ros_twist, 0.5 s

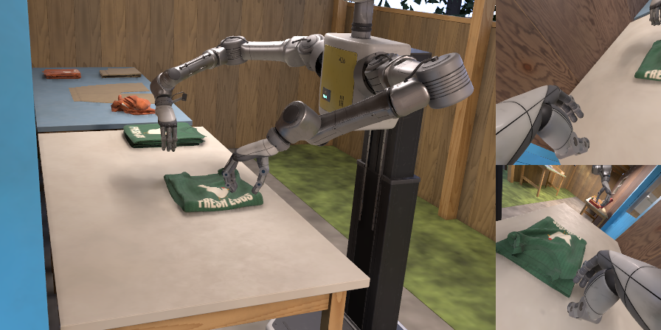R 590 -374 118, 0 1 -100, 8 100 1, 37, tips 14 24 134, 25 78 136, 7 78 135, -11 78 131. L 554 345 220, 8 -5 -100, -89 44 -10, 38, tips 14 -23 134, 25 -77 135, 7 -78 135, -11 -78 131. Base. Camera 1047 1655 749, -34 -89 -32, -94 34 5

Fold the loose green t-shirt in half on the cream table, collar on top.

right_twist: {linear: {x: 0.000, y: 0.000, z: 0.000}, angular: {x: 0.00, y: 0.00, z: 0.00}}
right_gripper: {position: 0.037}
right_thumb: {thumb_x: 0.000, thumb_y: 0.000, thumb_z: 0.000}
right_index: {index_x: 0.000, index_y: 0.000, index_z: 0.000}
right_middle: {middle_x: 0.000, middle_y: 0.000, middle_z: 0.000}
right_ring: {ring_x: 0.000, ring_y: 0.000, ring_z: 0.000}
left_twist: {linear: {x: 0.003, y: 0.024, z: 0.001}, angular: {x: 0.01, y: 0.00, z: 0.05}}
left_gripper: {position: 0.038}
left_thumb: {thumb_x: 0.000, thumb_y: 0.000, thumb_z: 0.000}
left_index: {index_x: 0.000, index_y: 0.000, index_z: 0.000}
left_middle: {middle_x: 0.000, middle_y: 0.000, middle_z: 0.000}
left_ring: {ring_x: 0.000, ring_y: 0.000, ring_z: 0.000}
cmd_vel: {linear: {x: 0.000, y: 0.000}, angular: {z: 0.000}}
